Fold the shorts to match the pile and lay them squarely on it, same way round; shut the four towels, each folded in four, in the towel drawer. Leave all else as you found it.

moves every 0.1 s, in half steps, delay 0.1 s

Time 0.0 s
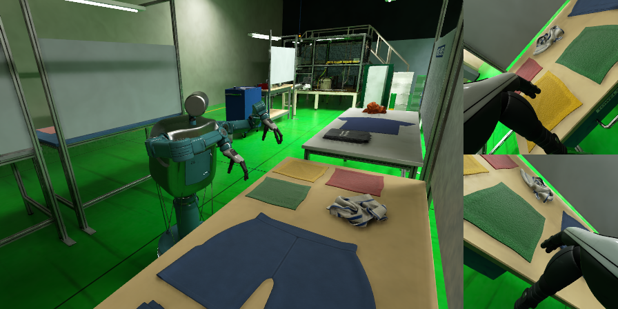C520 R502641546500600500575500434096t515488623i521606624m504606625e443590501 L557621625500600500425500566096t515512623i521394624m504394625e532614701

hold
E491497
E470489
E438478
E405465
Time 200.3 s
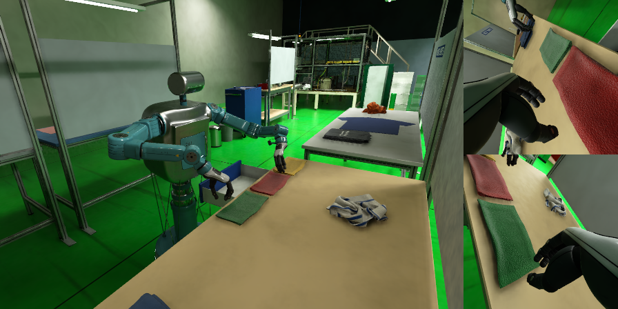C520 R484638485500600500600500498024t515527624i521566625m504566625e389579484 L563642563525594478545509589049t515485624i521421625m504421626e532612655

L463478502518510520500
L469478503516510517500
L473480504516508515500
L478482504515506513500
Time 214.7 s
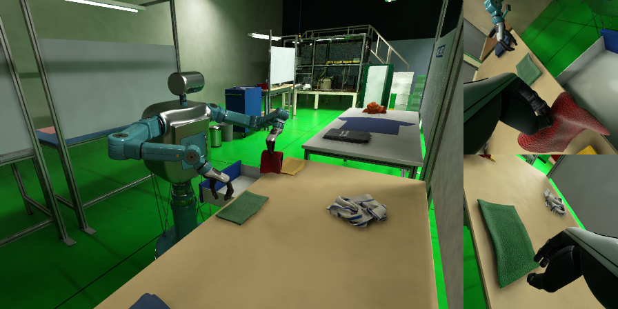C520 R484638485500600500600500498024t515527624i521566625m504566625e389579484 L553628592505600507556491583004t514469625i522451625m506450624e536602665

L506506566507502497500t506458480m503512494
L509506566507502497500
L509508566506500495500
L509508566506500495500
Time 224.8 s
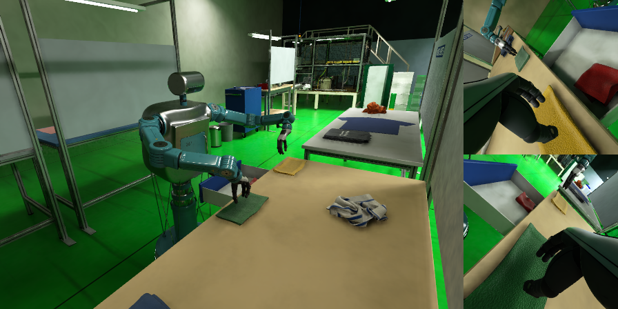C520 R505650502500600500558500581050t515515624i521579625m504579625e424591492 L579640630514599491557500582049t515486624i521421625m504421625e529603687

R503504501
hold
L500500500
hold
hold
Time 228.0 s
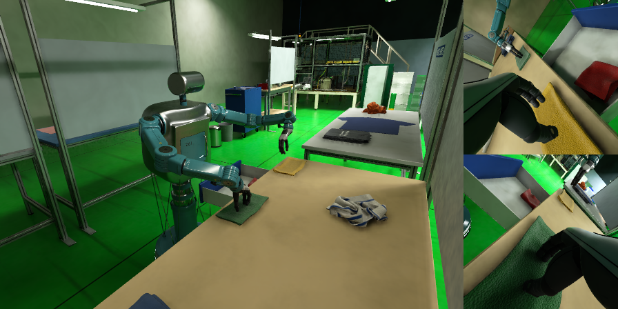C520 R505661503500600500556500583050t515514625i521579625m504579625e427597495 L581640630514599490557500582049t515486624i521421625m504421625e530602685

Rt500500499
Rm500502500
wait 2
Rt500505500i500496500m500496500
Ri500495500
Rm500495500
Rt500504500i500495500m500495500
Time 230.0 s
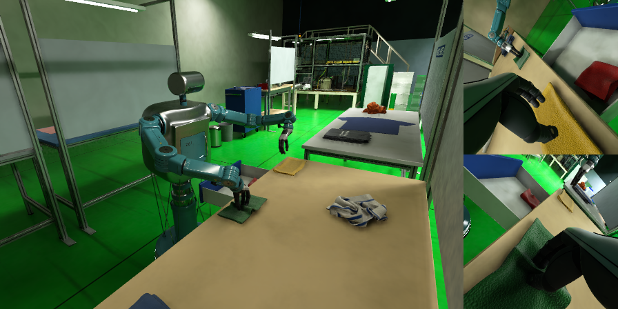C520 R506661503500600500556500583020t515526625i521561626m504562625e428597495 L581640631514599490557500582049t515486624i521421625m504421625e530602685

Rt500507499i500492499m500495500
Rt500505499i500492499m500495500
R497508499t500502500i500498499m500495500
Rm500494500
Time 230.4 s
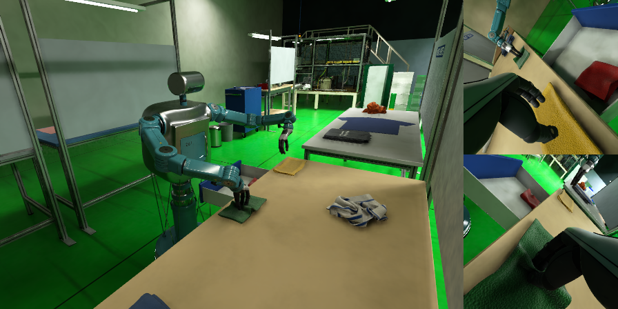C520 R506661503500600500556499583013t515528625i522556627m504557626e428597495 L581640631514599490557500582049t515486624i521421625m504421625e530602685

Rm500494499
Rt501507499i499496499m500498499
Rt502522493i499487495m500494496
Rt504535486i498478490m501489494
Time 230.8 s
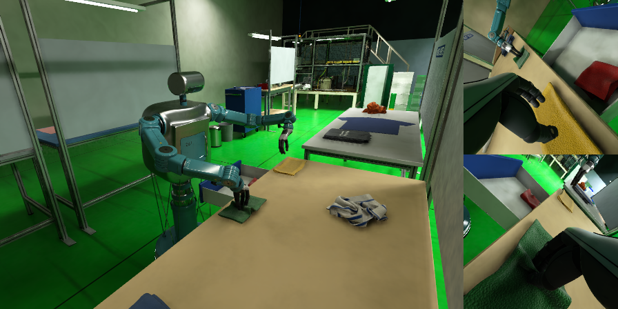C520 R506661503500600500556500583012t515528625i521556626m504554626e428597495 L581640631514599490557500582049t515486624i521421625m504421625e530602685

Rt505540481i498474487m501487493
Ri497476487
hold
Ri498476487m500487493
Rt505537482i497475487m500486493
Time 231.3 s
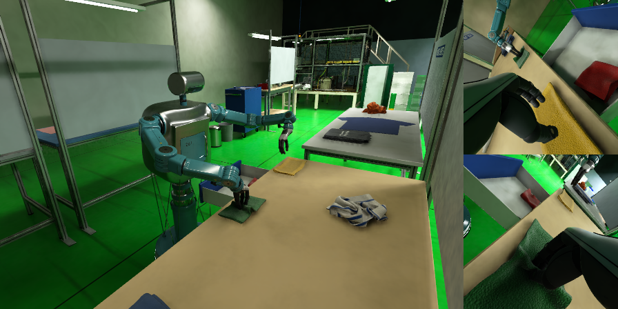C520 R506661503500600500556500583005t514533624i521552625m505553625e427597495 L581640630514599490557500582049t515486624i521421625m504421625e530602685

hold
Rt505538482
Ri497475487m500486493
Rt506539481i497474487
Rm500485493
R497510499i497474486m500485492
Rt506540480i497474486
Rm501485492
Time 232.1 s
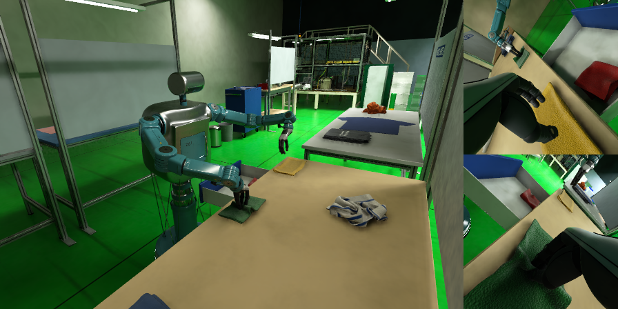C520 R506661503500600500556500583004t514533624i521551626m504552626e428597495 L581640631514599490557500582049t515486624i521421625m504421625e530602685

Rt506541480i497473486
hold
hold
R497502499
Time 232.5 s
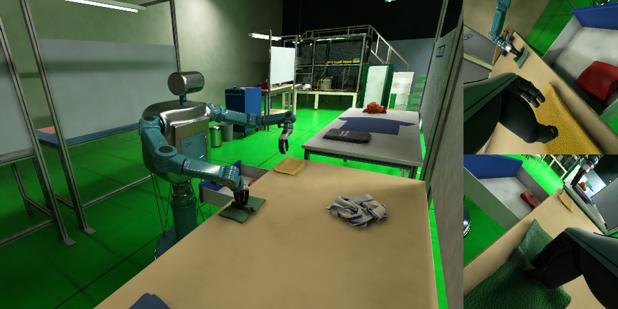C520 R506661503500600500556499583004t515532625i521551626m506551626e428597495 L581640631514599490557500582049t515486624i521421625m504421625e530602685

R497490499
R497474499498500501500
R498456501496500502500
R500446504
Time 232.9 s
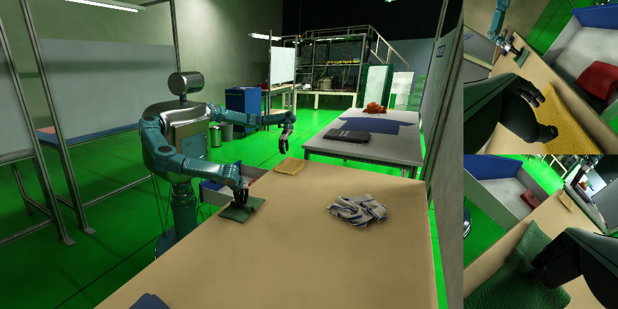C520 R505658503500600500556500583004t515532625i521551626m506551626e427596494 L581640630514599490557500582049t515486624i521421625m504421625e530602685

R502444504
R501442502498498501500
R499442503497498503500e500464496
R499442503e500462496
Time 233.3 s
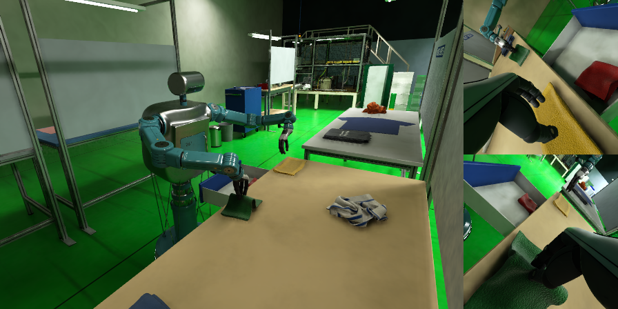C520 R505647503499600498556502583004t515532625i521550626m506551626e426591492 L581640630514599490557500582049t515486624i521421625m504421625e530602685

R501442502498500501500
R501444502498500501500
R499446503
R499454503499500503500
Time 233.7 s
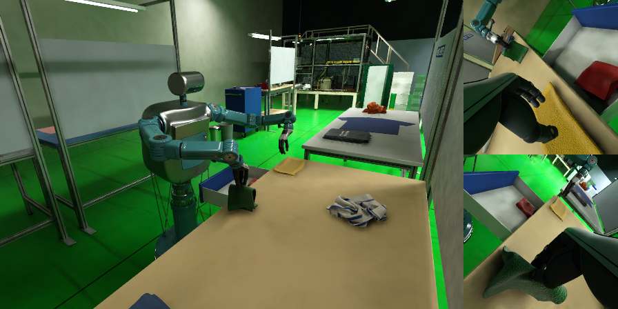C520 R505634504498600496556504583004t515532625i521550626m506551626e426583491 L581640630514599490557500582049t515486624i521421625m504421625e530602685

R501464502
R501478502498500501500
R500490500
hold
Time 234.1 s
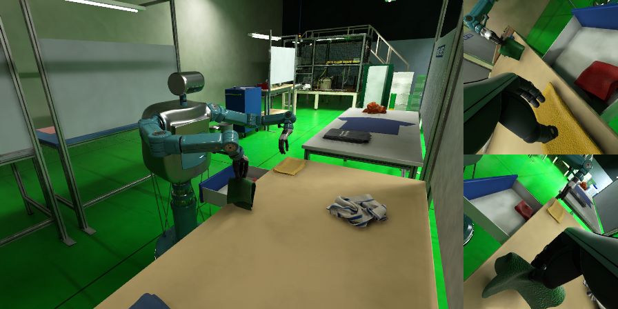C520 R505627504497600496556505583004t515532625i521550626m506551626e426580491 L581640630514599490557500582049t515486624i521421625m504421625e530602685

hold
hold
hold
hold
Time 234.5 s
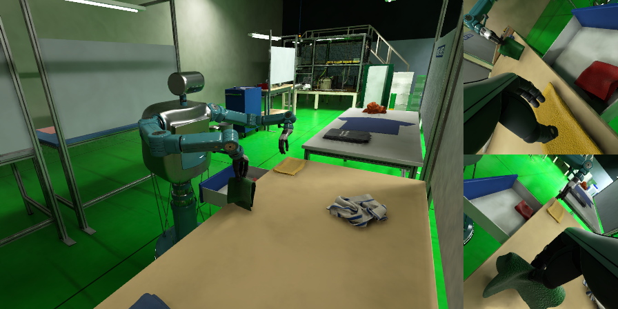C520 R505626504497600495556506583004t515532625i521550626m506551626e426580491 L581640630514599490557500582049t515486624i521421625m504421625e530602685

hold
hold
hold
hold
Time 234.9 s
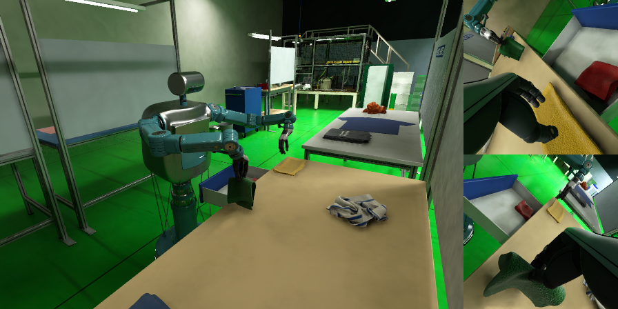C520 R505626504497600495556506583004t515532625i521550626m506551626e426580491 L581640630514599490557500582049t515486624i521421625m504421625e530602685

hold
hold
hold
hold
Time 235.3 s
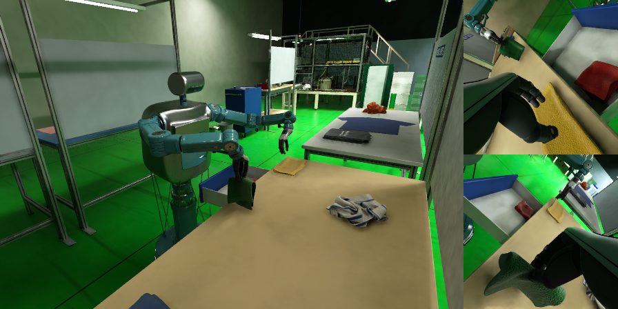C520 R505626504497600495556506583004t515532625i521550626m506551626e426580491 L581640630514599490557500582049t515486624i521421625m504421625e530602685

hold
hold
hold
hold
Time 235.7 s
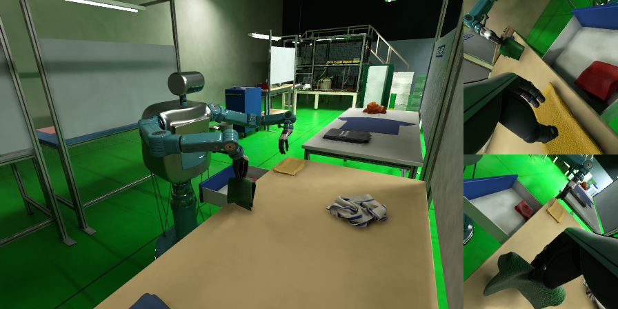C520 R505626504497600495556506583004t515532625i521550626m506551626e426580491 L581640630514599490557500582049t515486624i521421625m504421625e530602685

hold
hold
hold
hold
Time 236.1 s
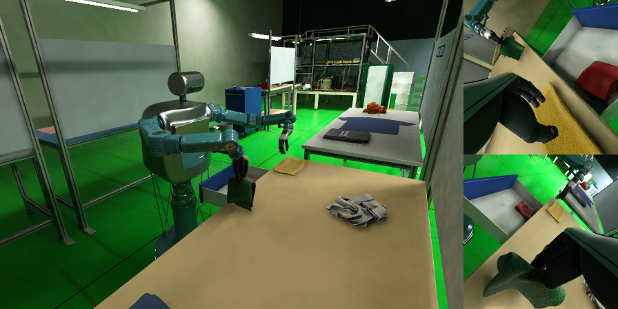C520 R505626504497600495556506583004t515532625i521550626m506551626e426580491 L581640630514599490557500582049t515486624i521421625m504421625e530602685

hold
hold
hold
hold
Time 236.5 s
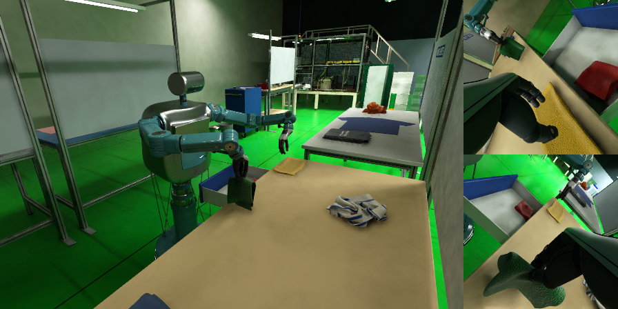C520 R505626504497600495556506583004t515532625i521550626m506551626e426580491 L581640630514599490557500582049t515486624i521421625m504421625e530602685

hold
hold
hold
hold
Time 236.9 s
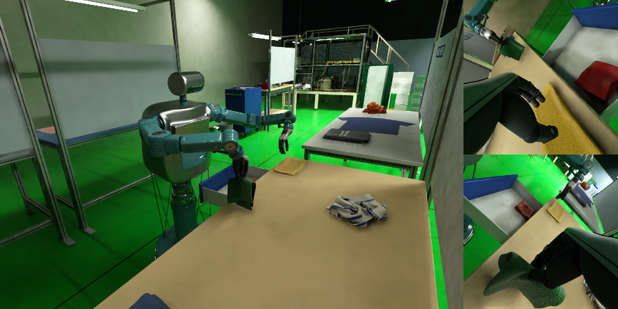C520 R505626504497600495556506583004t515532625i521550626m506551626e426580491 L581640630514599490557500582049t515486624i521421625m504421625e530602685

hold
hold
hold
hold
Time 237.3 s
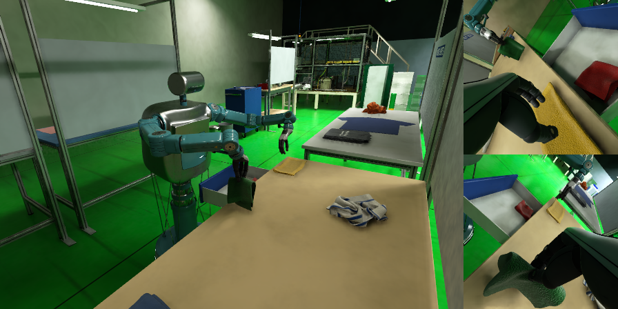C520 R505626504497600495556506583004t515532625i521550626m506551626e426580491 L581640630514599490557500582049t515486624i521421625m504421625e530602685

hold
hold
hold
hold
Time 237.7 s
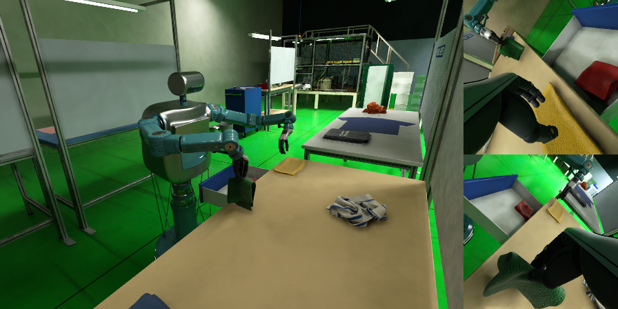C520 R505626504497600495556506583004t515532625i521550626m506551626e426580491 L581640630514599490557500582049t515486624i521421625m504421625e530602685

hold
hold
hold
hold
hold
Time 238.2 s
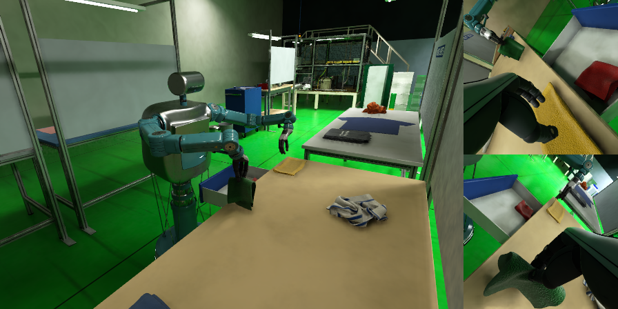C520 R505626504497600495556506583004t515532625i521550626m506551626e426580491 L581640630514599490557500582049t515486624i521421625m504421625e530602685

hold
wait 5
R493500508
R484500518499500503500
R479500525
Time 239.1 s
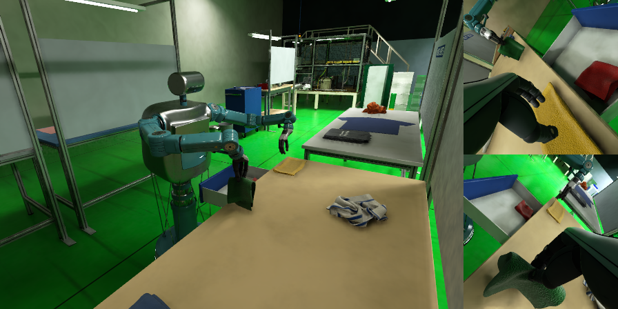C520 R505626505497600495556506583004t515532625i521550626m506551626e425580491 L581640630514599490557500582049t515486624i521421625m504421625e530602685

R479500525499500503500
R476502529499502503500e478492490
R473504532499500503500e476490491
R470504536500500504500
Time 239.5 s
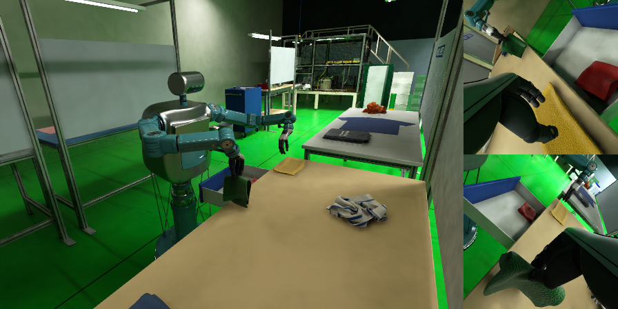C520 R500627510495600494556507582004t515532625i521550626m506551626e421579489 L581640630514599490557500582049t515486624i521421625m504421625e530602685

R468504537500500504500
R467506539498502505500
R465508543
R462510546500500504500
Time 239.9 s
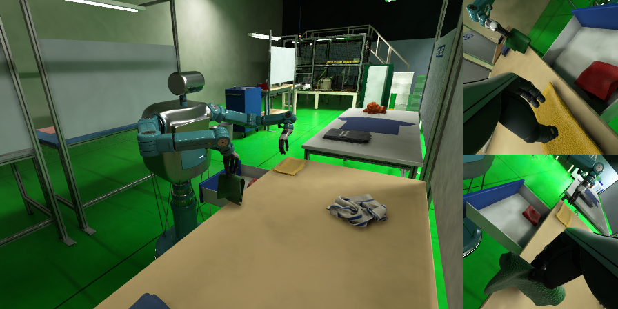C520 R493628518492599493556510582004t515532625i521550626m506551626e416578488 L581640630514599490557500582049t515486624i521421625m504421625e530602685

R461510549498500505500
R459512550498500505500e485492496
R458514552498500505500
R458514552499502507500
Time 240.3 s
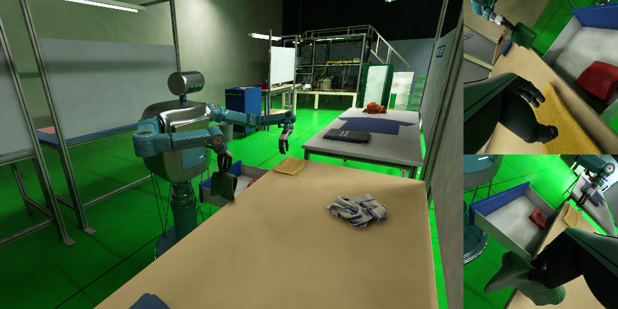C520 R485630528489599492556513582004t515532625i521550626m506551626e412578486 L581640630514599490557500582049t515486624i521421625m504421625e530602685

R458516552499502507500
R460520552498500505500
R460524552498500505500
R459526550497500508500e507500501
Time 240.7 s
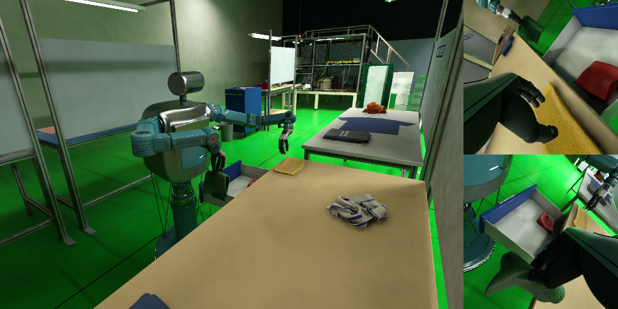C520 R474634540484598490556517581004t514532625i521550626m506551625e411578486 L581640630514599490557500582049t515486624i521421625m504421625e530602685

R459528550497500508500e510500502
R460532547498500505500e511506504
R462534546498500505500m499486492
R464536547498500505500
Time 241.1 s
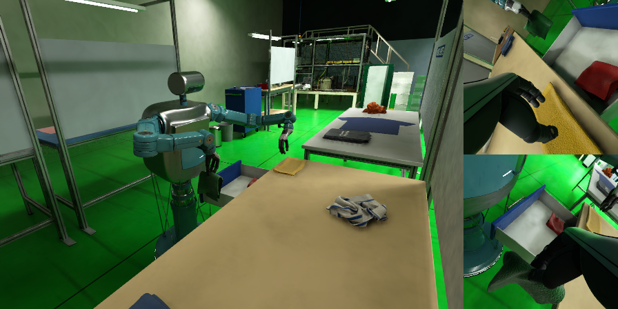C520 R467640549480597489556521580004t514532625i521550625m506551625e412578486 L581640630514599490557500582049t515486624i521421625m504421625e530602685

R467540548497502508500t506543479
R473544546497502508500i497474486m502486492
R479548545497500508500
R494550545496500506500
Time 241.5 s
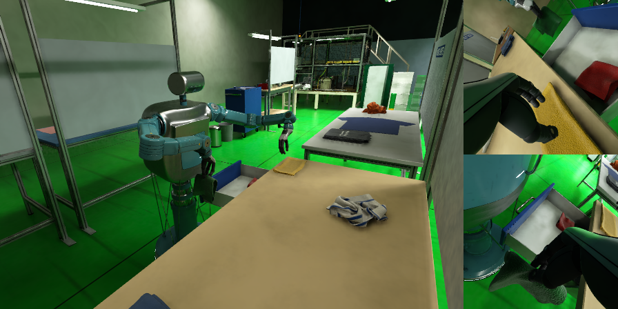C520 R460648559475596487555525579004t514532625i521550625m503550625e418583488 L581640630514599490557500582049t515486624i521421625m504421625e530602685

R508550545495500504500
R521546545497500503500m503486493e562528535
R529540548497500503500
R533538548496500502500
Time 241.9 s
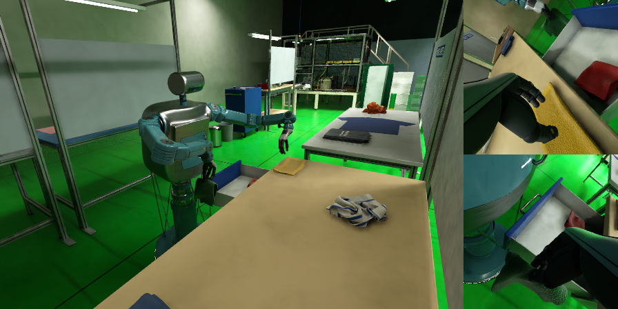C520 R460658569472595484554530579003t514531625i521550625m503550625e429590494 L581640630514599490557500582049t515486624i521421625m504421625e530602685

R535538548496500502500t507544478i497474485m503486492
R535540548496500502500
R533540547
R533540547498500501500
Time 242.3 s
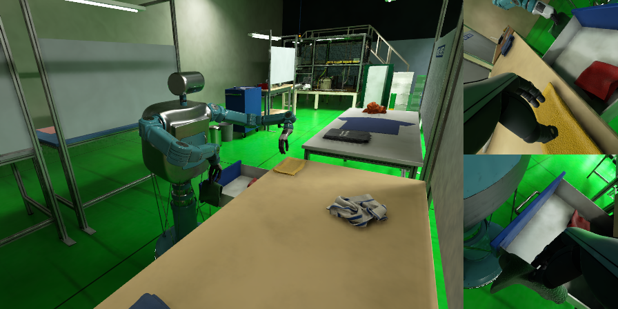C520 R467667579469593482553533578003t514531625i521549625m503549625e442596504 L581640630514599490557500582049t515486624i521421625m504421625e530602685

R533540547498500501500
R535538548498500501500
R534538546498500501500
R533538544497500499500
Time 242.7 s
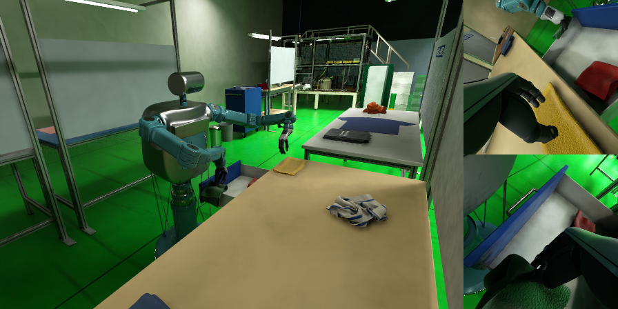C520 R474675589468593480553535577003t514531625i521549625m503549625e450603515 L581640630514599490557500582049t515486624i521421625m504421625e530602685

R531538543497500499500
R530536541e510542550
R527532538e499550547
R524530533e494550545
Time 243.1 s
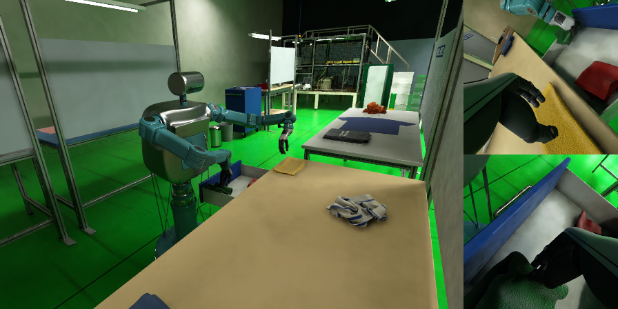C520 R481683598468592479553536577003t514531625i521549625m503549625e454609527 L581640630514599490557500582049t515486624i521421625m504421625e530602685

R523528531e493544543
R521528530e493540543
R520526528e491536542
R518522525e490534540
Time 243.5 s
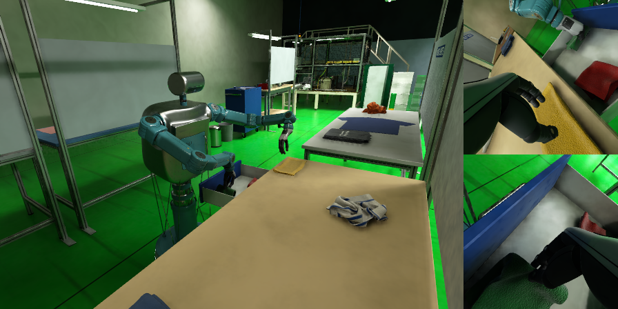C520 R486689605468592479553536577003t514531625i521549625m503549625e453619536 L581640630514599490557500582049t515486624i521421625m504421625e530602685

R515520522e490530535
R513518518e493522532
R510514517e496516528
R507508510e497508517
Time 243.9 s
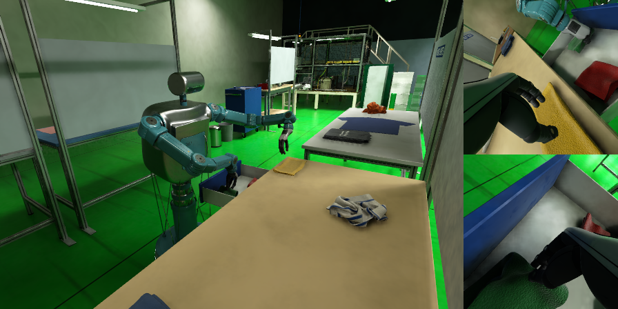C520 R489694610468592479553536577003t514531625i521549625m503549625e451625544 L581640630514599490557500582049t515486624i521421625m504421625e530602685

hold
hold
hold
Rt506541481i497478488m502489493
Rt503524492i499493496m501500497
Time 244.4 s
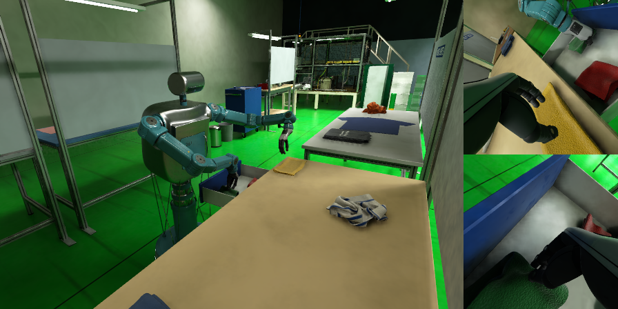C520 R490695611468592479553536577003t514531625i521549625m503549625e450626547 L581640630514599490557500582049t515486624i521421625m504421625e530602685

Rt501503498i500511500m500513500
Rt501495499i500517501m499516500
Rt501492500i500515499m500514500
Rt501492500i499511499
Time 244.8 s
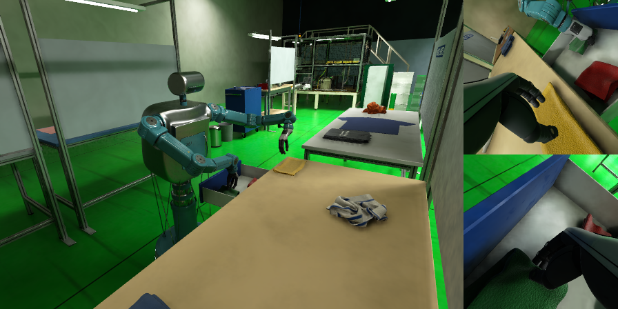C520 R490695611468592479553536577013t515532624i521560626m504561625e450626547 L581640630514599490557500582049t515486624i521421625m504421625e530602685

Rt500497500i500503499m500502500
Ri500499500m500499500
Rt500501500
hold
hold
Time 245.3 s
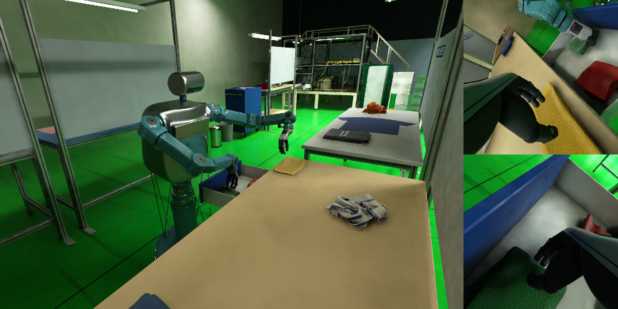C520 R490695611468592479553536577026t515526624i521567625m504567625e450626547 L581640630514599490557500582049t515486624i521421625m504421625e530602685

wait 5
R503488503e498504505
R510476507e497506508
R511462506502500499500e502498504
R512452501501500497500
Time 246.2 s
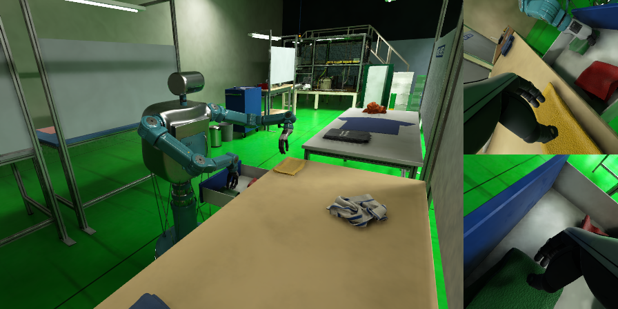C520 R491692612468592479553536577026t515527624i521567625m504567625e450627547 L581640630514599490557500582049t515486624i521421625m504421625e530602685

R508446494504500494500
R504446489508500490500
R503448483509500487500
R500448480509498487500e497482451
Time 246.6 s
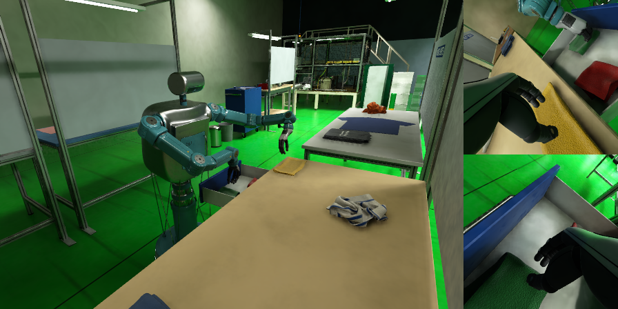C520 R493682611473594482555531578026t515527624i521567625m504567625e451625543 L581640630514599490557500582049t515486624i521421625m504421625e530602685

R498450477508498490500e496478449
R496454473508498490500
R494464477507500492500
R493474481504500494500
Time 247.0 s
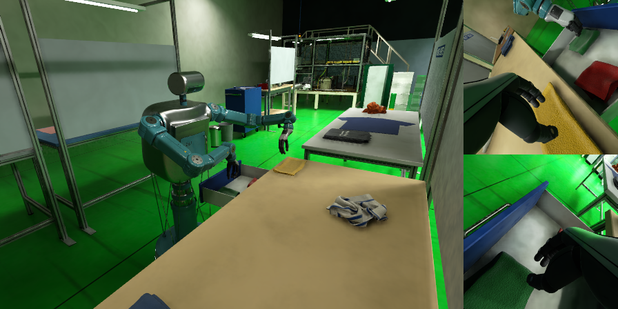C520 R493671606482598488556520580026t515527624i521567625m504567625e449621532 L581640630514599490557500582049t515486624i521421625m504421625e530602685

R497486488
hold
R500500500
hold
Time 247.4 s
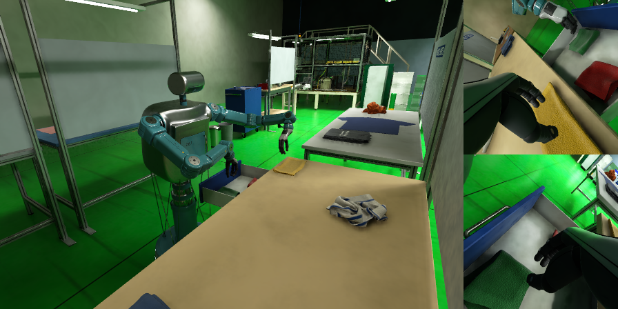C520 R492668604484598490557517581026t515527624i521567625m504567625e448621529 L581640630514599490557500582049t515486624i521421625m504421625e530602685

R502502499t500501500i500498500m500498500
R504508489496500502500t500504500i500496500m500495500
R506514480493498503500
R506522471491498504500t500503500i500496500m500495500
R507528464486498504500t500503500i500496500m500495500
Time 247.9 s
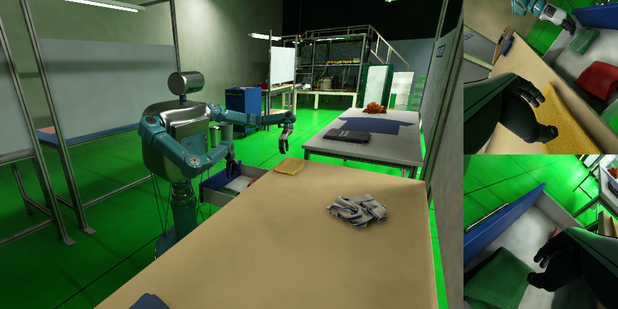C520 R493669602483598487556520580019t515529624i521564625m504563625e448620528 L581640630514599490557500582049t515486624i521421625m504421625e530602685

R508534459485498505500t500503500i500496500m500495500
R507538462483498506500t500503500i500496500m500495500
R506544464483498506500t500503500i500496500m500495500
R503546468483498506500t499503500i500496500m500495500
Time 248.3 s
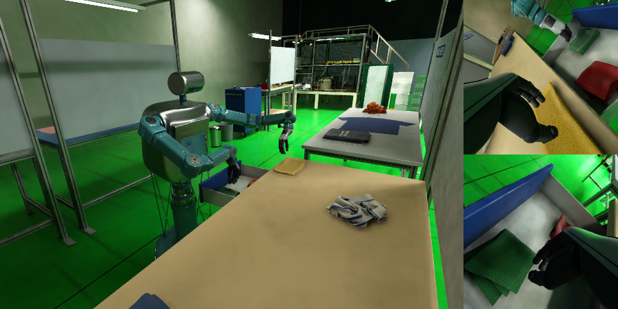C520 R494676593480595477554531579011t516533624i521559625m504557625e448620528 L581640630514599490557500582049t515486624i521421625m504421625e530602685

R499548470485500505500t499503500i500495500m500495500
R496550473489500505500t500504500i500495500
R494550478493500503500t500504500i500495500
R494548483495498503500t500504500
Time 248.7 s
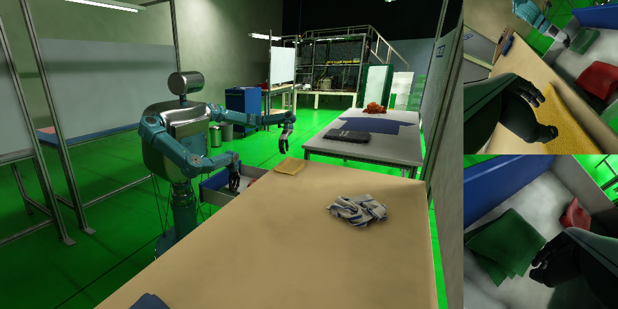C520 R494686586476591467552541575001t515536624i521554625m504551625e448621530 L581640630514599490557500582049t515486624i521421625m504421625e530602685

R496540486t500504500
R496530491498500501500t500504500
R497516495t500503499i500496499m500498499
Rt502515494i499488495m501494497
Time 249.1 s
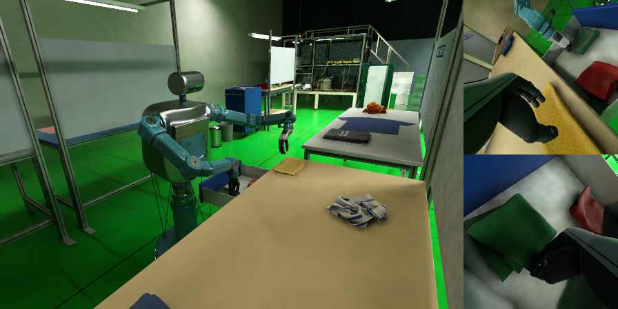C520 R493694583475590464551544574000t515540624i521552626m504551625e446624531 L581640630514599490557500582049t515486624i521421625m504421625e530602685

Rt502519492i498486494m501493497
Rt501510496i499492497m500497499
Rt501501499i500498499m500501500
R500502500t501500499i501498499m500501500
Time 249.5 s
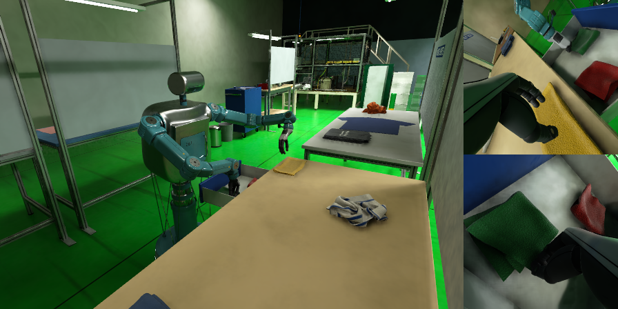C520 R493695583475590464551544574000t514542623i521550625m504548624e446624531 L581640630514599490557500582049t515486624i521421625m504421625e530602685

R500504500
R500506500
R500506500
R500506500t501508498i499494498m500497499
